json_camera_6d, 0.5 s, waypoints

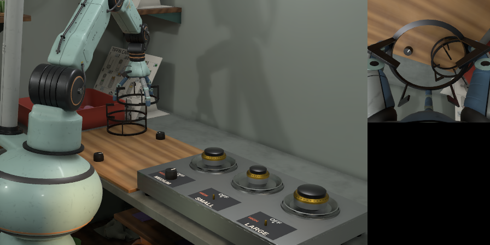R -175 -91 2076, 0 96 29, -49 -25 83, 142, tips 0 -88 143, 76 43 143, -75 43 143. Base. Camera 673, 1 -96 -29
{"arm": {"position": [-0.175, -0.091, 2.076], "rotation": [-0.870, 0.138, -0.473, -0.493, -0.252, 0.833], "gripper": 0.142, "thumb": [0.000, -0.088, 0.143], "index": [0.076, 0.043, 0.143], "middle": [-0.075, 0.043, 0.143]}, "base": [0.000, 0.000, 0.000]}

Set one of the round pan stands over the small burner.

{"arm": {"position": [-0.097, -0.055, 1.954], "rotation": [-0.907, 0.111, -0.406, -0.421, -0.250, 0.872], "gripper": 0.142, "thumb": [0.000, -0.071, 0.148], "index": [0.050, 0.029, 0.150], "middle": [-0.050, 0.029, 0.150]}, "base": [0.000, 0.000, 0.000]}
